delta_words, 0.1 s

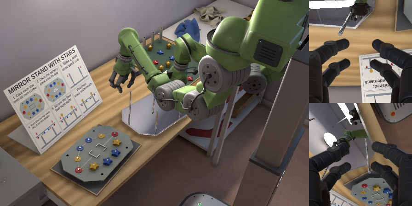R 161 996 1259, -9 100 -3, 39 1 -92, 34, tips 18 -25 147, 18 25 147, -18 25 147, -18 -25 147. L -62 996 1310, -8 99 7, -66 0 -75, 34, tips 19 25 147, 18 -25 146, -18 -25 147, -18 25 146. Base. Camera 1172, 5 64 77, 100 -8 0

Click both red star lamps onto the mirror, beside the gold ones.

R left 1 down 1 away 4 tipaway 0 close 1t500500500i500500500m500500500r500500500 L left 1 down 2 away 4 tipaway 0 open 1t500500500i500500500m500500500r500500500 B530477460
